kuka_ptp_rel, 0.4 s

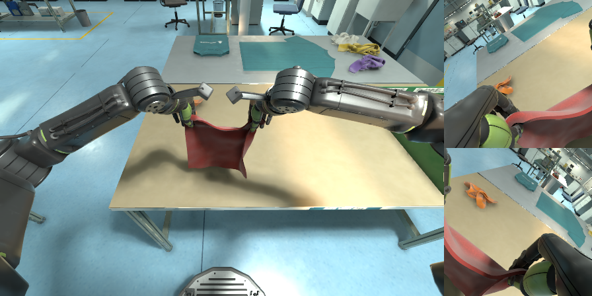R joints 89 39 -87 114 54 -78 76, 507 -90 1059, 4 7 -100, 100 5 4, 0, tips 16 39 125, 21 54 127, 7 52 126, -13 47 122, -28 49 109. L joints 70 36 -62 114 47 -87 66, 510 91 1062, 4 -14 -99, -100 5 -5, 0, tips 11 -46 121, 18 -57 125, 4 -57 125, -13 -51 122, -28 -53 109. Torso joints 477. Base. Head 0 50. Camera 99 2 1441, 64 0 -77, 0 -100 0

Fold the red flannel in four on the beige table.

R: PTP_REL {A1 0.25, A2 -0.26, A3 0.03, A4 0.72, A5 -0.13, A6 -0.71, A7 0.70}
L: PTP_REL {A1 -0.14, A2 0.68, A3 0.28, A4 1.04, A5 0.13, A6 -0.15, A7 0.29}
SET_base({forward 69.2, left -78.2, turn_left -0.10})
